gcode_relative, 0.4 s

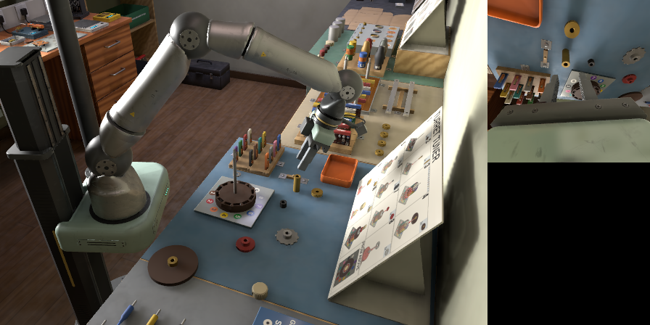R 535 24 103, -37 0 -93, 0 -100 0, 36. Base. Camera 433 -862 703, -5 82 -57, 100 5 -1

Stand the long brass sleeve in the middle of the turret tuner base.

G91 G1 X-4.9 Y5.3 Z-27.4
